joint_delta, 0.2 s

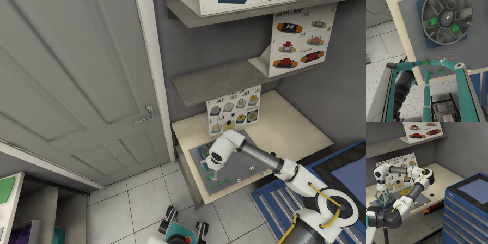R joints 119 31 -100 108 -74 86 -15, 458 -26 99, 0 0 -100, 0 -100 0, 25, tips 0 -19 199, 17 9 200, -16 10 199. Torso joints 228. Base. Camera 183 22 920, 53 23 -82, 39 -92 0

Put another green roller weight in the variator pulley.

R466513487542462476409500t500500500i500500500m500500500 B500500500
